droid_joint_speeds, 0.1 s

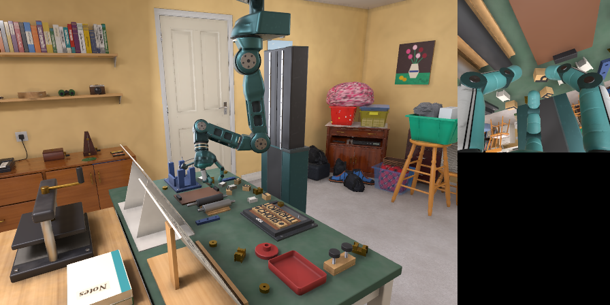R joints 23 -14 128 28 -111 130, 234 -40 82, -36 -4 -93, -69 -67 29, 37, tips 0 -27 152, 23 13 152, -23 13 152. Torso joints 792. Base. Camera 695 1041 526, -43 -86 -26, -89 45 -3

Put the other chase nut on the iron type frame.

[0.85, -0.19, 0.25, -0.29, 0.32, 0.08, 0.75, 0.000, 0.000, 0.000, 0.000, 0.000, 0.000, 0.000, 0.000, 0.000, 0.000, 0.000, 0.000, 0.00]
